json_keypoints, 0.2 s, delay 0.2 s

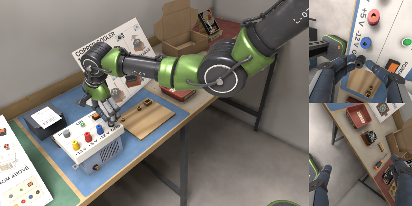R 491 -79 217, 57 14 -81, 80 -30 51, 126, tips 0 -75 146, 12 74 147, -12 74 147. L 590 531 144, -21 -8 -97, 92 33 -22, 21, tips 0 20 145, 12 -18 147, -12 -18 146. Base. Camera -30 727 703, 66 -41 -63, -57 -82 -7
{"right": {"points": [422.9, -96.4, 314.4, 432.5, -57.1, 179.9, 550.0, -101.0, 254.8], "thumb": [0.0, -74.9, 145.6], "index": [11.5, 73.7, 146.7], "middle": [-11.5, 73.7, 146.7]}, "left": {"points": [615.1, 540.2, 261.2, 608.6, 537.7, 139.6, 571.0, 523.9, 148.9], "thumb": [0.0, 19.9, 145.1], "index": [11.5, -18.4, 146.5], "middle": [-11.5, -18.1, 146.1]}, "base": [0.0, 0.0, 0.000]}

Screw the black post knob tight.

{"right": {"points": [422.8, -96.5, 314.5, 432.4, -57.2, 180.0, 549.9, -101.2, 254.8], "index": [11.5, 73.6, 146.8], "middle": [-11.5, 73.6, 146.8]}, "left": {"points": [614.8, 540.6, 261.5, 606.8, 537.6, 140.4, 572.7, 524.7, 148.7], "thumb": [0.0, 16.9, 145.1], "index": [11.5, -14.4, 146.5], "middle": [-11.5, -15.1, 146.1]}, "base": [0.1, 0.1, 0.000]}
